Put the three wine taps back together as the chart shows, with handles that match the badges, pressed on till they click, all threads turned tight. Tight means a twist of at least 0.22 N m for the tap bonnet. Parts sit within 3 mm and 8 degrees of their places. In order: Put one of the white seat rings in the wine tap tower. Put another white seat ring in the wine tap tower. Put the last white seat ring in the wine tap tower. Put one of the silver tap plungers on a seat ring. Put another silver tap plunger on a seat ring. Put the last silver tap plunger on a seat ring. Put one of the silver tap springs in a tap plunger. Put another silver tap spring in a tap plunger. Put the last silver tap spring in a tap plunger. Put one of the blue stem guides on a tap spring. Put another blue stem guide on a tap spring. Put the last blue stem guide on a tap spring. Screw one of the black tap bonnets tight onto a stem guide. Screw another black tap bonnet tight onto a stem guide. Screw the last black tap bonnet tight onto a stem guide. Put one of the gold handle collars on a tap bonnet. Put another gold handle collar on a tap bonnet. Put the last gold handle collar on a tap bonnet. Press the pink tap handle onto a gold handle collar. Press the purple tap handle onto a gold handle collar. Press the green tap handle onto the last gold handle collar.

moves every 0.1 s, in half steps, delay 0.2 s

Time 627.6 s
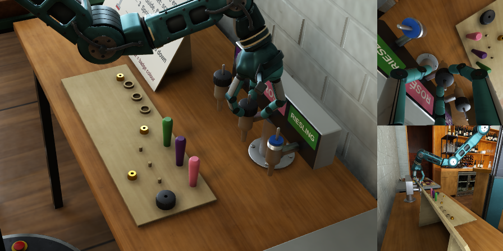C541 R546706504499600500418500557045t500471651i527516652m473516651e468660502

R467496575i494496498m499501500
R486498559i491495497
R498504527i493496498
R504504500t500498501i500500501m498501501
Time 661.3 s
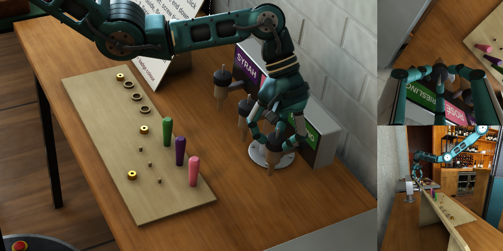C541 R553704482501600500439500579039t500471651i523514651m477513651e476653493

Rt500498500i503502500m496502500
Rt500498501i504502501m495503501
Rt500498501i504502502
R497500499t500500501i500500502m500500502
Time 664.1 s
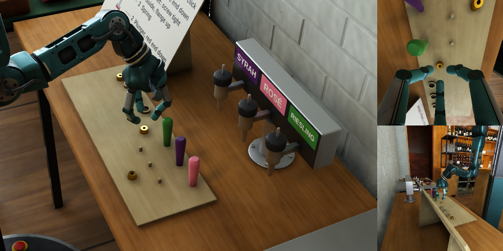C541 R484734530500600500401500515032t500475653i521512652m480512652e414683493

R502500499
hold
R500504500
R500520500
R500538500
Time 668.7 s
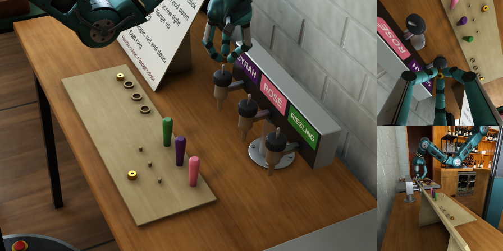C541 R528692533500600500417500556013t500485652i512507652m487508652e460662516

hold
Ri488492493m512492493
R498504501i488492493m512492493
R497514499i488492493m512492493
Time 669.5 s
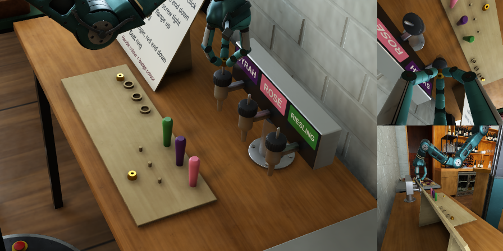C541 R528696533500600500418500557013t500485652i512507652m487508652e459663516

Ri488492493m511492494
Ri488492493m511492494
Ri488492493m511491493
R500508500i488492493m511491493
R500522500i488492493m511491493
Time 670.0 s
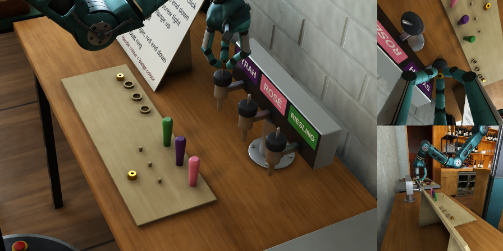C541 R528696533500600500418500557013t500485652i512507652m487508652e459664516

R500528500i488492493m511491494
R500522500i488492493m511491494
R500512500i488492493m511491494
Ri488492493m511491493
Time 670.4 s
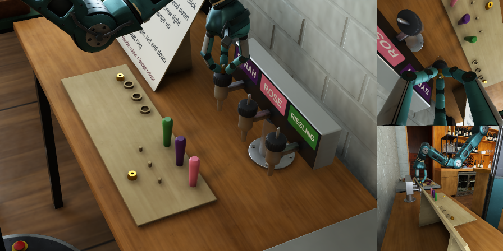C541 R528701533500600500418500557013t500485652i512507652m487508652e458665515

Ri488492493m511491493
Ri488491493m511491493
Ri488491493m511491493
Rt500505498i494496497m506495497
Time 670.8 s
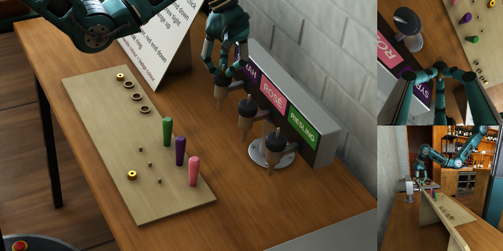C541 R528702533500600500418500557013t500485652i512507652m487508652e458665515

R499498498t500499500i499500500m500500501
Ri501500500m499500500
R500498500t500498500i501501500m499501500
R498486501500498500500t500498500i502501499m498501499
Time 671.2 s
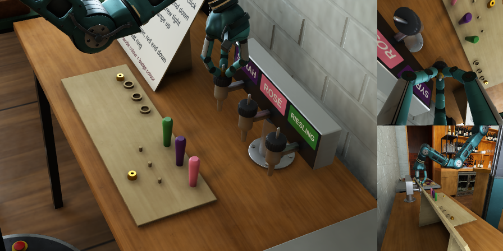C541 R528701533500600500418500557015t500484652i513508653m486508653e458665515

R493464504500496500500t500497499i502501499m498501499
R477452520500492500500t500494500i506504500m495503500
R448460541500486500500m495503500
R427480556500482500500t500496501i505503501
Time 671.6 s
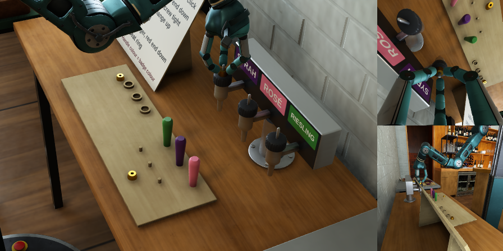C541 R527697534500600500417501555020t500481652i515509652m484509652e458664516

R417500563501482502500
R416514565501482502500
R417524563501482502500
R418530562498482501500
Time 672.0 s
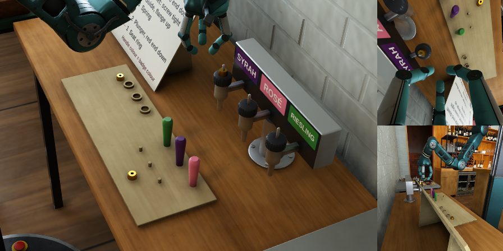C541 R512693546500600500410500545031t500476652i521512653m479512652e448669520

R418534562498482501500
R421538562501482502500
R423542561503482501500
R423546558501482502500
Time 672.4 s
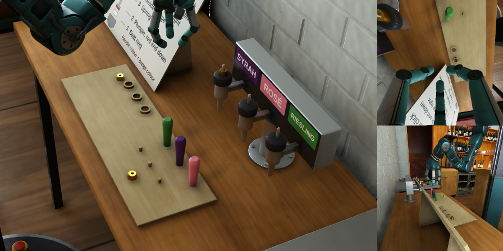C541 R494700560500600499405501532031t500476652i521512653m479512652e437673522

R424550556500484500500
R428556555500484500500
R432562553501482502500
R441572545501482502500
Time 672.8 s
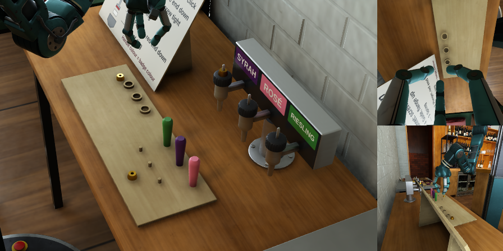C541 R478710572501600500402501520031t500476652i521512653m479512652e428675523

R452582536503482501500
R468578525503486501500
R484564512500490500500
R497542502500494500500
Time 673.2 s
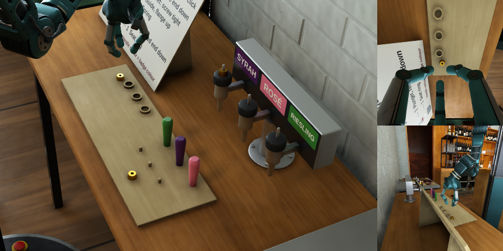C541 R467726581500600500400500507031t500476652i521512653m479512652e423676522

R500522500
hold
hold
hold
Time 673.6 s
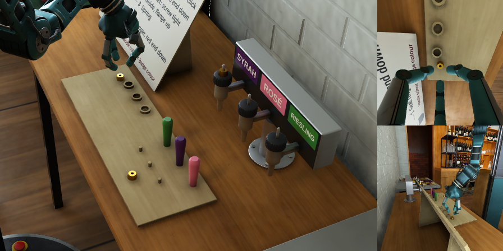C541 R465734582500600500400500503031t500476652i521512653m479512652e423676522

hold
R502520499
R502540499
R500546500
R500538500
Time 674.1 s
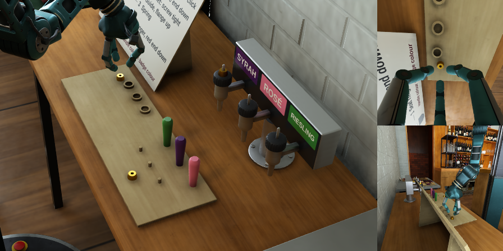C541 R466737582500600500400500503031t500476652i521512653m479512652e423676522

R500528500
R500518500
hold
hold
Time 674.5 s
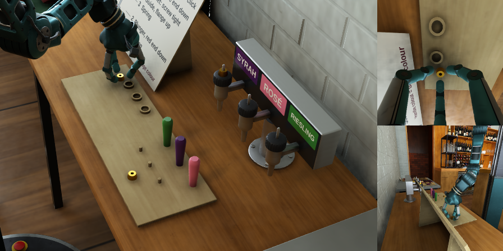C541 R466744582500600500400500503031t500476652i521512653m479512652e423676523

Rt500503500i497499500m502499500
Rt500505500i496497500m507496500
Rt500505500m508495500
R500502500t500505500i495497500m504498500
